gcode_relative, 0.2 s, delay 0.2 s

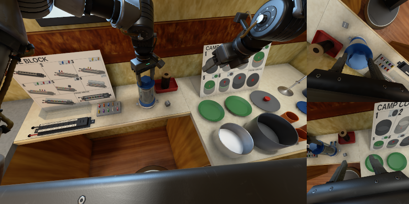R 473 -267 310, 46 11 -88, 23 -97 0, 66. L 544 -4 193, 0 0 -100, -51 86 0, 61. Base. Head -5 54. Camera 122 -6 593, 58 -5 -81, -8 -100 0

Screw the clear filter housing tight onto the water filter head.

T2 G91 G1 X-0.1 Y0.7 Z-0.3 A0.0 B0.1 C22.3 S61.2
